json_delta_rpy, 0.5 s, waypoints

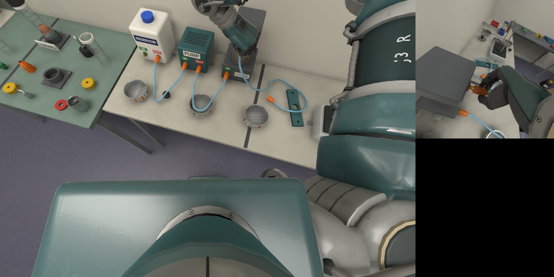R 576 -134 222, 25 -10 -96, -37 -93 0, 13, tips 14 31 124, 24 60 126, 6 58 125, -10 43 56, -22 41 51. Base. Camera 106 -3 641, 31 0 -95, -2 -100 0

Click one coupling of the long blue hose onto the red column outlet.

{"arm": {"position": {"x": 3.6, "y": -1.0, "z": 0.3}, "rotation": {"roll": 0.0, "pitch": -0.1, "yaw": 0.0}, "grip": 0.01, "thumb": {"thumb_x": 4.1, "thumb_y": 23.2, "thumb_z": -8.1}, "index": {"index_x": -2.6, "index_y": -13.7, "index_z": -5.0}, "middle": {"middle_x": -0.7, "middle_y": -9.6, "middle_z": -4.4}, "ring": {"ring_x": -0.2, "ring_y": 0.3, "ring_z": -0.3}, "little": {"little_x": 0.6, "little_y": -0.4, "little_z": 0.5}}, "base": {"forward": 0.2, "left": 0.6, "turn_left": 0.0}}
